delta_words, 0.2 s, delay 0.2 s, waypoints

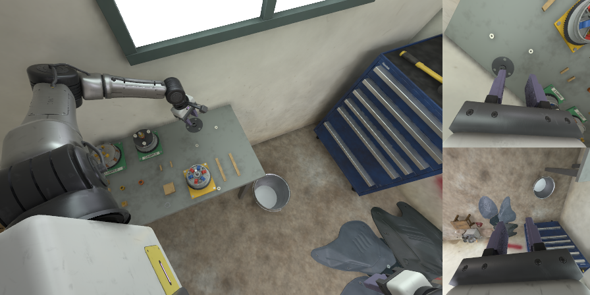R 329 471 -108, 0 100 1, -44 0 90, 35. L -137 709 475, 22 98 -3, -54 10 -84, 38. Base. Head 54 65. Camera 899, 0 91 42, 100 0 0

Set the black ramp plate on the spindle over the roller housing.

R down 1 L left 4 down 67 away 61 tipaway 4 cw 4 tipleft 14 B500500500
